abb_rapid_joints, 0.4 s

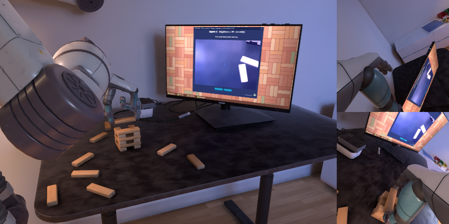R joints 33 39 -66 127 3 -92 77, 454 -69 104, -1 -2 -100, 99 -12 -1, 45, tips 21 14 153, 22 105 155, 9 55 78. L joints 81 13 -38 83 32 -106 36, 815 34 599, 0 0 -100, -100 0 0, 119, tips 21 14 152, 30 -130 154, 6 -130 154. Torso joints 567. Camera 141 -918 424, 47 82 -32, 86 -50 -1
T_ROB_R: MoveAbsJ [32.8,39.2,-66.2,127.1,2.9,-91.5,76.7], vmax, fine, tool0;
T_ROB_R: g_MoveTo 45.5;
T_ROB_R: Set_thumb [21.4,14.1,153.2];
T_ROB_R: Set_index [21.7,104.6,154.7];
T_ROB_R: Set_middle [8.8,55.4,78.2];
T_ROB_L: MoveAbsJ [81.0,12.8,-38.0,83.4,32.1,-105.8,36.4], vmax, fine, tool0;
T_ROB_L: g_MoveTo 119.0;
T_ROB_L: Set_thumb [21.4,13.5,151.9];
T_ROB_L: Set_index [29.9,-129.6,153.6];
T_ROB_L: Set_middle [5.8,-130.1,154.5];
Set_torso [566.6];

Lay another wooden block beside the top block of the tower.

T_ROB_R: MoveAbsJ [31.7,38.3,-67.1,124.2,1.0,-88.9,77.3], vmax, fine, tool0;
T_ROB_R: g_MoveTo 30.0;
T_ROB_R: Set_thumb [22.4,23.5,153.3];
T_ROB_R: Set_index [22.6,94.7,154.7];
T_ROB_R: Set_middle [8.8,55.5,78.1];
T_ROB_L: MoveAbsJ [80.9,12.8,-38.0,83.2,32.1,-105.6,36.3], vmax, fine, tool0;
T_ROB_L: Set_thumb [21.3,13.5,151.9];
